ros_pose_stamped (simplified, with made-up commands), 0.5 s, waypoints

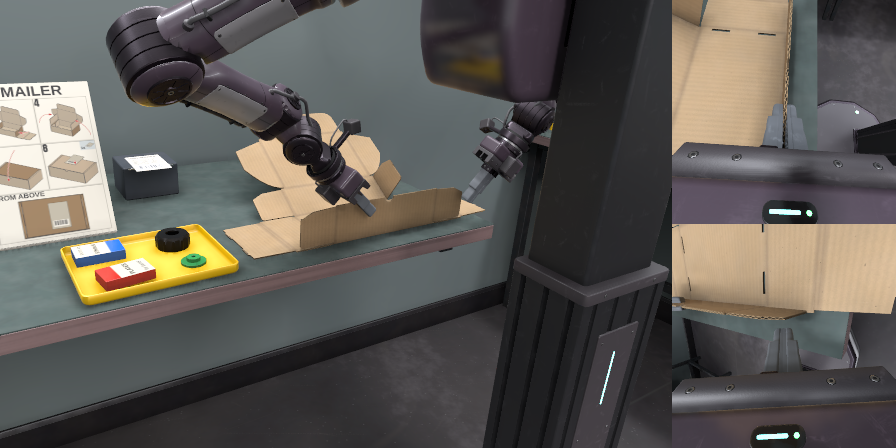R 327 -210 61, 17 55 -82, 13 -84 -53, 0. L 345 38 64, 2 -71 -71, -100 -2 -1, 3. Base. Camera -514 631 447, 79 -48 -37, -50 -86 4
right_pose: {position: {x: 0.3275, y: -0.2100, z: 0.0609}, orientation: {x: -0.953, y: -0.038, z: -0.099, w: 0.284}}
right_gripper: {position: 0.0000}
left_pose: {position: {x: 0.3454, y: 0.0378, z: 0.0637}, orientation: {x: 0.660, y: -0.646, z: 0.277, w: 0.265}}
left_gripper: {position: 0.0026}
base: {forward: 0.0000, left: 0.0000, turn_left: 0.000}

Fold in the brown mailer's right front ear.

right_pose: {position: {x: 0.3948, y: -0.1564, z: 0.0589}, orientation: {x: -0.962, y: -0.025, z: -0.067, w: 0.262}}
left_pose: {position: {x: 0.3456, y: 0.0384, z: 0.0630}, orientation: {x: 0.660, y: -0.646, z: 0.272, w: 0.270}}
left_gripper: {position: 0.0000}
base: {forward: -0.0001, left: 0.0000, turn_left: 0.000}
